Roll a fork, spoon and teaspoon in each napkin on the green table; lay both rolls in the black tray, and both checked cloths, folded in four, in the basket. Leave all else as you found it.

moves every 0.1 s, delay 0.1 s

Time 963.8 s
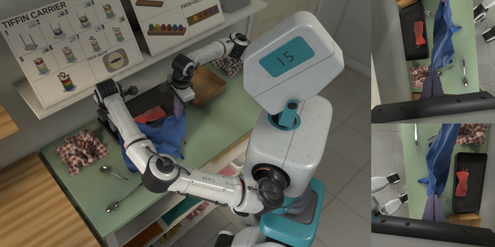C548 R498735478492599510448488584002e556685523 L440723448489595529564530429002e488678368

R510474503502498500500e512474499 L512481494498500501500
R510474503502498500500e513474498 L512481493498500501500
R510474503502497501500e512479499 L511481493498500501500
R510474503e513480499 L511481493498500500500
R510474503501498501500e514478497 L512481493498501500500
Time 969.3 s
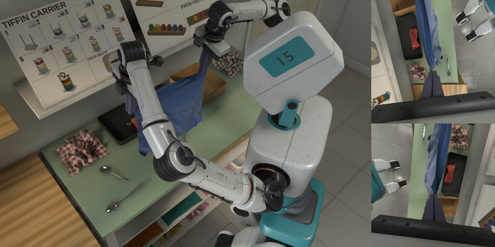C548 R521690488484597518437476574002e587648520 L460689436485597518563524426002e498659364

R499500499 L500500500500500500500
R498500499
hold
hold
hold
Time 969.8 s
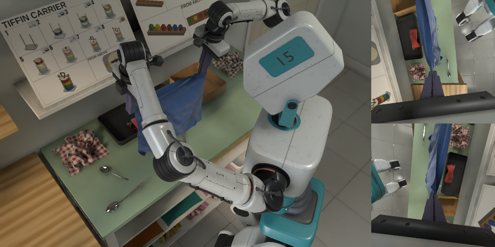C548 R520690488484597518437476574002e587648520 L460689436485597518563524426002e498660364

hold
hold
hold
hold
hold
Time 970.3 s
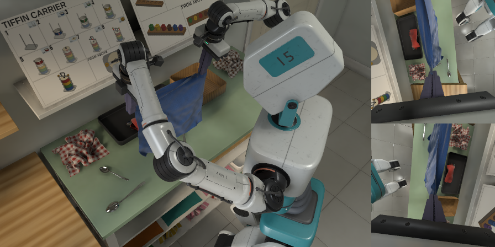C548 R520690488484597518437476574002e587648520 L460689436485597518563524426002e498660364

hold
hold
hold
hold
hold
hold
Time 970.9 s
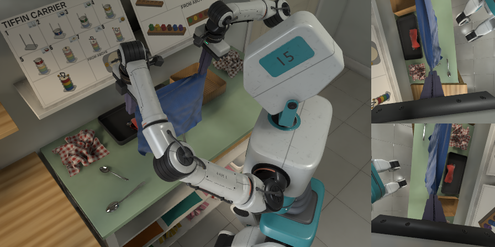C548 R520690488484597518437476574002e587648520 L460689436485597518563524426002e498660364

hold
hold
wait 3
R502501499 L501501498
R504502497500499499500 L504502496499500500500
R507503494499499498500 L507503494498500499500
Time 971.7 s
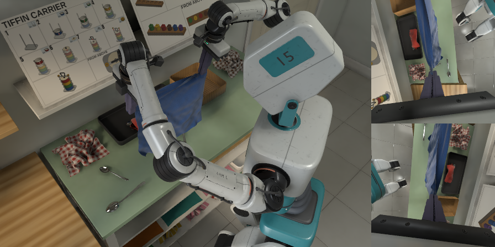C548 R521690487484597518437476574002e587648520 L460689436485597518563524426002e498660363

R510504492499500498500 L509504491498500499500
R513505490498501498500 L512505489498500499500
R515506488498500498500 L514506488498500498500
R515506488498500498500 L515507487497500498500
R515507487498500497500 L515507487497500498500
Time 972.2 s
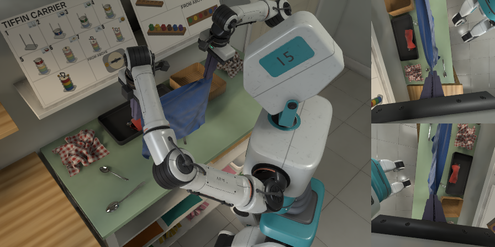C548 R526692482487598515436480574002e588648521 L466692431487598515564520426002e498660358

R515507487497500497500 L515507487497500498500
R514507488497500497500 L514507488497500498500
R513508490498500497500 L513508489497500498500
R511509491498500498500 L512509490498500498500
R510509491498500498500e504500502 L511509490498500498500
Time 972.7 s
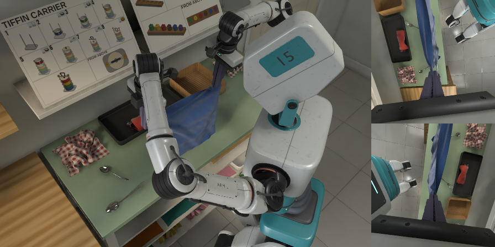C548 R534696476491599511435486575002e589649522 L474696425490599510564514425002e498662352

R511509492498500498500e504499501 L510509491498500498500
R510510492498500498500 L510510492498500498500
R510510492498500498500 L510511492498500498500
R509510493498500498500 L509510491497500498500
R510510493 L509509491497500498500
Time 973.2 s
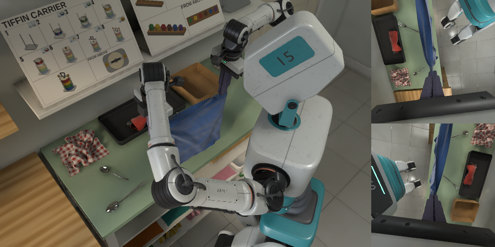C548 R539702471494600507435491576002e591649523 L479702420493600507565510425002e498664347

R510510493499500498500 L509510492498500498500e502501492
R509510492498500498500 L509510492498500498500
R508511493498500498500 L508510493
R507511495498500498500 L506512494498500499500
R505512497 L504513496
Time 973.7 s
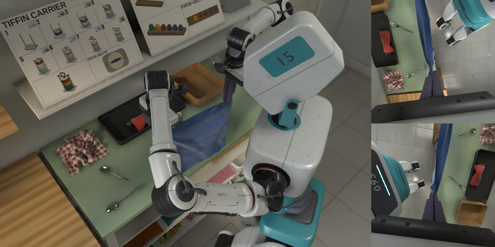C548 R544707467497600504435495576002e591650524 L484707415496600504565505424002e498665343

R503514498 L503513498499500499500
R502515499499500499500 L502514498499500499500
R501515500 L500515498499500499500
R500515500e499503502 L500516499
R501515500500500499500e499502501 L500515500
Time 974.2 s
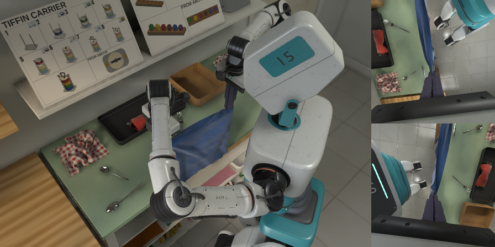C548 R546715466498600502435498576002e590652526 L486715414498600501565502424002e497669342

R501515500e498503502 L500515499499500500500
R500515500499500499500e497504503 L500515499499500499500
R499514501 L499514501
R498513503 L498513502
R497511505 L496512504499500500500
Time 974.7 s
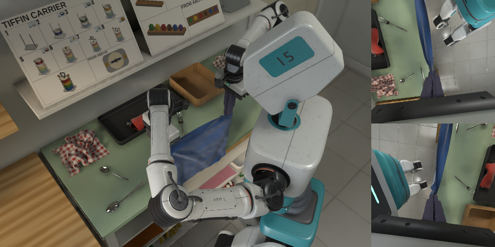C548 R546723466500600501435499576002e588654527 L486723414499600501565501424002e496672341

R495510507 L494510506
R493509509500500499500 L492508508
R491507510 L491507510
R491507510 L491507510
R492507511 L491508510e498499509
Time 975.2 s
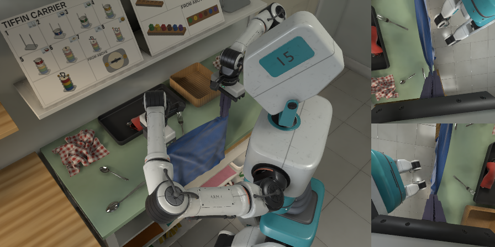C548 R542729470500600500435500576002e587658530 L482729418500600500565500424002e493674345

R491507511 L491508510
R491508511 L490507510
R491509511 L490509511
R491510511 L490510511
R490511512 L490511511
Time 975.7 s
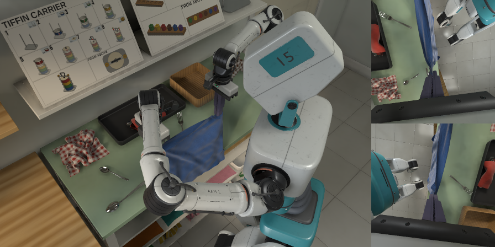C548 R537733475500600500435500576002e586662532 L477733424500600500565500424002e492674350

R490512512 L490511511
R490512512500500500500 L489512511
R490512512e500505504 L489512512
R491512512 L490512512
R490512512 L490512511
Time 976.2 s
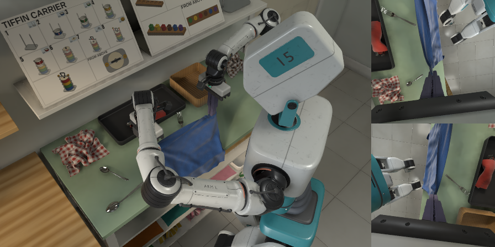C548 R532740482500600500435500576002e584666535 L472740430500600500565500424002e489677357

R490512512 L489512511
R490512512 L489512511
R490511512 L490512511
R491511512 L490511511
R491511511 L490511511
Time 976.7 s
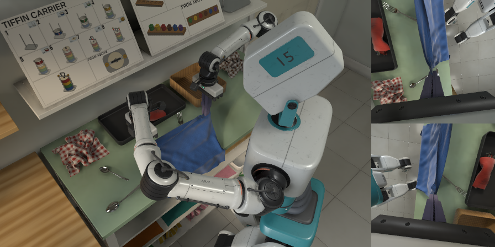C548 R526746488500600500434500576002e583670537 L466746436500600500565500424002e487681364

R491511511 L490511510
R491511510 L490511510
R491511511 L491511510
R492511511 L491511510
R492510511 L490511510
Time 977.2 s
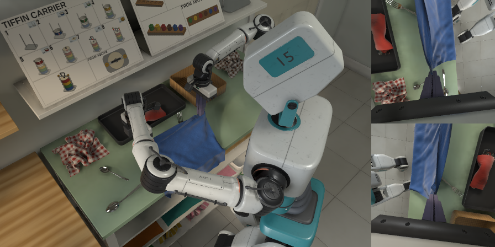C548 R521752494500600500434500576002e581674538 L461752442500600500565500424002e486684372

R491510510 L490510510
R491510510 L491510510
R493510509e497502500 L492510508
R494508508 L493508507
R495505506 L495506505
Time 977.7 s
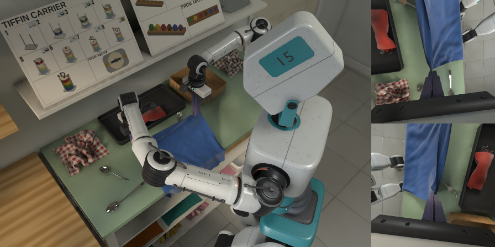C548 R517758500500600500435500576002e579677538 L456758448500600500565500424002e486688379

R497503504 L497504503
L498501501
R500500500
hold
hold
hold
